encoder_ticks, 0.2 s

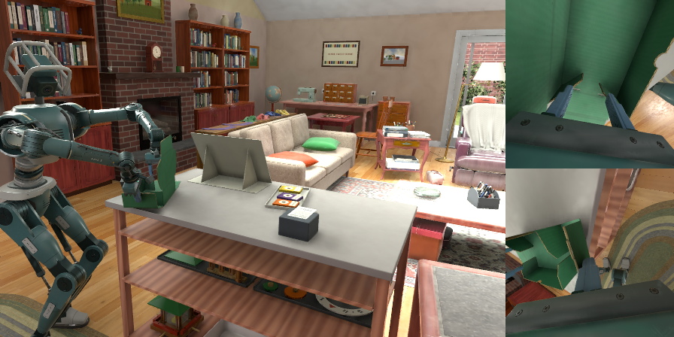R joints 97 47 -115 83 124 -57 21, 521 -204 72, 1 47 -88, 1 -88 -47, 0. L joints 98 22 -111 81 100 -74 -33, 521 99 79, 1 0 -100, -100 -2 -1, 61. Torso joints 356. Base. Camera 1056 -1677 608, -4 97 -26, 100 4 2
3150,2584,742,2998,3464,1398,2292,0,3166,2298,786,2967,3189,1210,1673,61,356,0,0,2048

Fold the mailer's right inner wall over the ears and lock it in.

3226,2519,696,3026,3425,1389,2402,0,3149,2294,778,2954,3189,1213,1662,62,355,0,0,2048
